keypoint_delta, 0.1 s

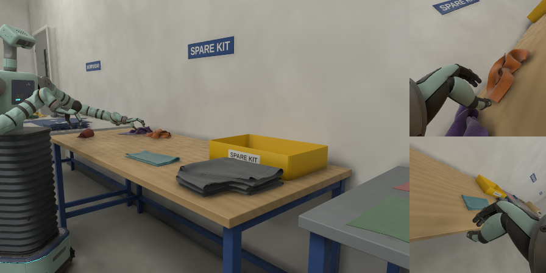R -650 188 1490, 19 96 19, 98 -17 -10, 21, tips 12 22 104, 17 56 105, 4 56 105. L -476 290 2191, 63 77 5, -77 63 -6, 41, tips 13 -12 105, 18 -66 105, 3 -66 105. Base. Camera 349, 0 16 99, 100 0 0

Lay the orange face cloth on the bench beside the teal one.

R500500500496501500504499499t500499500i500501500 L508519511505499497509490494t500500500i500500500m500500500 B500500500
